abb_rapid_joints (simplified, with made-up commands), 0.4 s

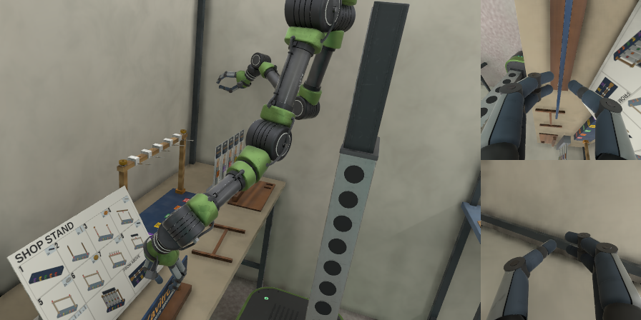R joints 31 5 117 12 -89 -46, 602 -404 489, 94 15 -31, 25 33 91, 13, tips 0 -16 146, 12 15 147, -12 15 147. L joints 72 14 56 43 -70 105, 287 592 122, -1 -25 -97, 99 10 -3, 22, tips 0 20 145, 12 -19 147, -12 -19 146. Torso joints 823. Base. Camera -123 1290 794, 30 -88 -36, -93 -36 10
T_ROB_R: MoveAbsJ [30.6,5.0,116.8,11.5,-89.0,-46.4], v10, fine, tool0;
T_ROB_R: g_MoveTo 13.2;
T_ROB_R: Set_thumb [0.0,-15.6,145.7];
T_ROB_R: Set_index [11.5,14.8,146.8];
T_ROB_R: Set_middle [-11.5,14.7,147.0];
T_ROB_L: MoveAbsJ [71.8,14.5,55.9,42.8,-70.5,104.5], v10, fine, tool0;
T_ROB_L: g_MoveTo 22.1;
T_ROB_L: Set_thumb [0.0,20.0,145.2];
T_ROB_L: Set_index [11.5,-19.1,146.5];
T_ROB_L: Set_middle [-11.5,-19.4,146.4];
Set_torso [823.1];
Set_base [0.0,0.0,0.0];

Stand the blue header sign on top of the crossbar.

T_ROB_R: g_MoveTo 13.5;
T_ROB_R: Set_thumb [0.0,-15.8,145.7];
T_ROB_R: Set_index [11.5,15.1,146.9];
T_ROB_R: Set_middle [-11.5,14.6,147.0];
T_ROB_L: MoveAbsJ [71.8,16.5,49.6,43.9,-67.3,101.3], v80, fine, tool0;
T_ROB_L: g_MoveTo 21.8;
T_ROB_L: Set_thumb [0.0,20.2,145.3];
T_ROB_L: Set_index [11.5,-19.0,146.6];
T_ROB_L: Set_middle [-11.5,-19.5,146.4];
